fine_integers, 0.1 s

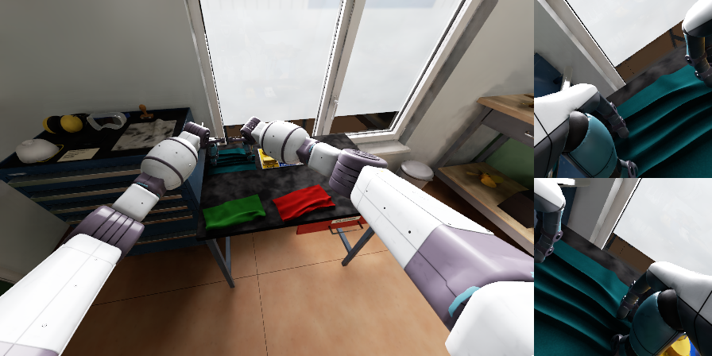R 985 -51 820, 0 0 -100, 100 0 0, 28, tips 21 34 152, 30 80 153, 6 84 153. L 988 135 821, 0 0 -100, -100 1 0, 46, tips 21 -26 154, 29 -85 154, 6 -100 154. Base. Head -10 45. Camera 201 -14 1427, 70 -12 -71, -17 -99 0
98540,-5095,81952,-22221,-22165,39,2841,2144,3357,15211,2984,8029,15297,582,8447,15341,98750,13469,82089,22094,-22291,-18,4577,2136,-2629,15410,2949,-8490,15448,565,-10002,15438,0,0,0,-1730,7868

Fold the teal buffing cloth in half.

98729,-5158,81408,-22258,-22202,-22,0,2350,5414,14592,2984,6793,14990,583,7650,15183,98934,13530,81486,22095,-22272,-35,3625,2183,-3616,15258,2949,-8075,15399,568,-9836,15444,23,-6,0,-1709,7855
